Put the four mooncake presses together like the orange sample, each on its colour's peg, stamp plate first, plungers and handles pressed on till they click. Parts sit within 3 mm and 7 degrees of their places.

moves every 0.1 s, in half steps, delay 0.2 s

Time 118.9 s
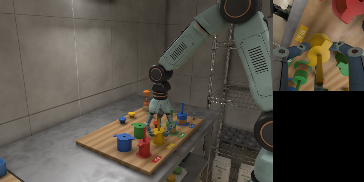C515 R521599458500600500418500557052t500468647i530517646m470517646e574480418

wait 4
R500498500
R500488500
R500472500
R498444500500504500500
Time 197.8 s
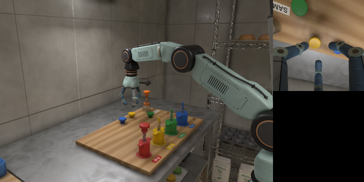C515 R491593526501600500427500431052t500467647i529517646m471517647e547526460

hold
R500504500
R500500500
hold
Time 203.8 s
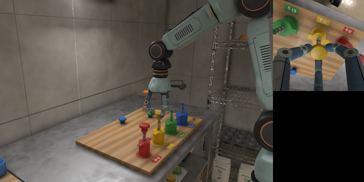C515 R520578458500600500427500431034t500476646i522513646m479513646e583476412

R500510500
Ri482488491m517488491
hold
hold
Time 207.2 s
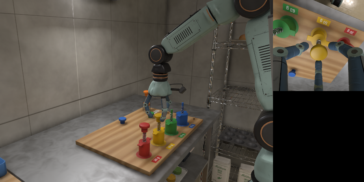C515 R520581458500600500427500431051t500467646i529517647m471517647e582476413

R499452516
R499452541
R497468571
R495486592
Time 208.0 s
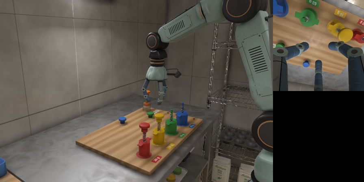C515 R519570480500600499427500431051t500467646i529517647m471517647e577479419

R494524602
R496530598
R495536596
R497544592
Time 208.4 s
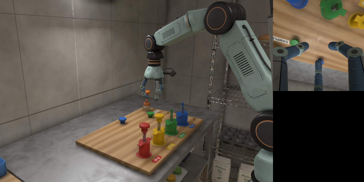C515 R518574502500600499427500431051t500467646i529517647m471517647e569487434

R496554588
R496564576
R497570555
R498564535
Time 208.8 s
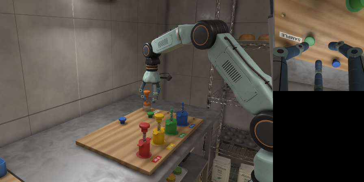C515 R517586524501600499427500431051t500467646i529517647m471517647e562503452

R499546516
R501526504
R500510500
hold
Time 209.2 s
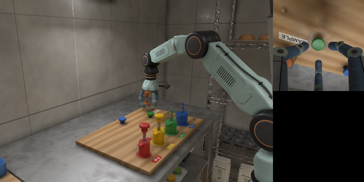C515 R517596529500600500427500431051t500467646i529517647m471517647e560509457

hold
R500510500
R500522500
R500530500
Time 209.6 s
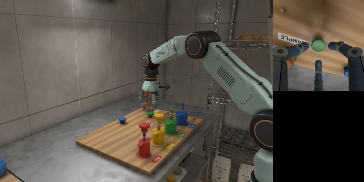C515 R517597528500600500427500431051t500467646i529517647m471517647e560509457

R500534500
R500530500
R500520500
hold
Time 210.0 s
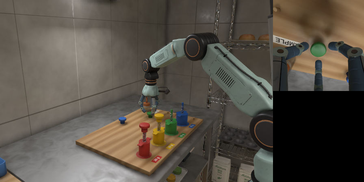C515 R517604528500600500427500431051t500467646i529517647m471517647e559512458

hold
hold
Rt500504501i495497500m505497500
hold
Rt500504500i495497500m505497500
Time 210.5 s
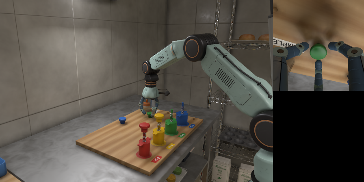C515 R517605528500600500427500431050t500468646i528517647m471517647e559512459

Rt500506500i495497500m505497500
Rt500506500i495497500m505497500
Rt500505500i495497500m505497500
Rt500503499i495497498m505497498
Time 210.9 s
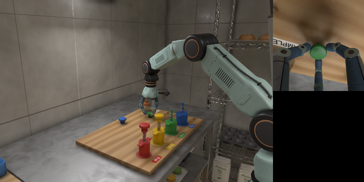C515 R517605528500600500427500431038t500473647i523514647m477514647e559512459

Rt500509496i488493494m512493494
Rt500515493i482489490m519489490
Rt500516493i481488490m520489490
R500494500i481489490m519489490
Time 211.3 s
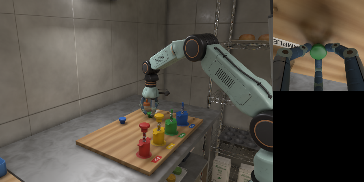C515 R517605528500600500427500431034t500474647i521513647m478513647e559512459

R500480500
R501456496
R506432487
R512418474
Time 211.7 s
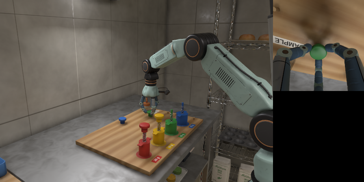C515 R517602528500600500427500431034t500475647i521513646m479513646e559511458

R520412458
R525418441
R529428428
R534438420498500500500
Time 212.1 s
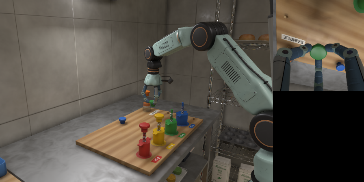C515 R520584522500600501427500431034t500475647i521513646m479513646e563501451

R538450413
R542462408
R541474404
R539490406
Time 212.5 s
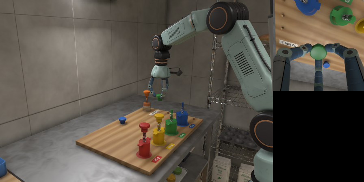C515 R528572504499600501427500431034t500475647i521513646m479513646e572487435

R536508411
R528522435
R515528467
R505522491
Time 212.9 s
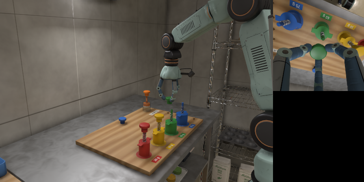C515 R536571485499600501427500431034t500475647i521513646m479513646e581478418

R500512498
hold
R500500500
hold
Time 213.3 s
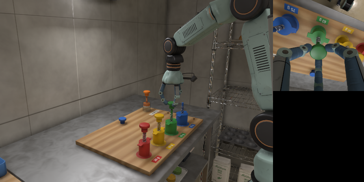C515 R537575482500600500427500431034t500475647i521513646m479513646e583477416

hold
R502504500
R502506500
R500510500
R500510500
